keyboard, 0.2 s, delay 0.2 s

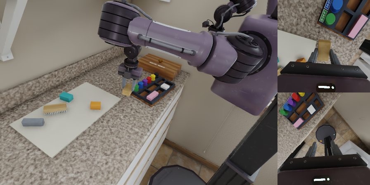R 362 286 723, 0 100 0, 95 0 31, 48. L 7 472 685, 0 100 0, 95 0 -30, 39. Base. Camera 577, 8 59 81, 99 -13 0

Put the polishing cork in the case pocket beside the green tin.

L> d33 f7 w26 e7 x10
